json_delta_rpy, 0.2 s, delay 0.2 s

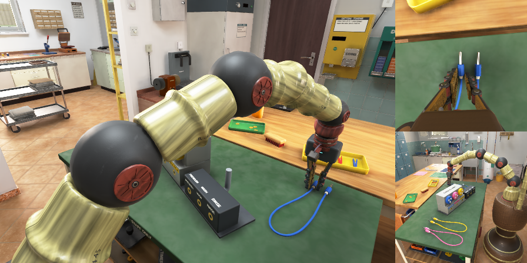R 811 -158 27, 13 0 -99, -3 -100 0, 18. Base. Camera 56 -280 531, 68 60 -43, 67 -75 1

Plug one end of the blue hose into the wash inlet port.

{"arm": {"position": {"x": 1.5, "y": 0.0, "z": -2.8}, "grip": 0.22}}
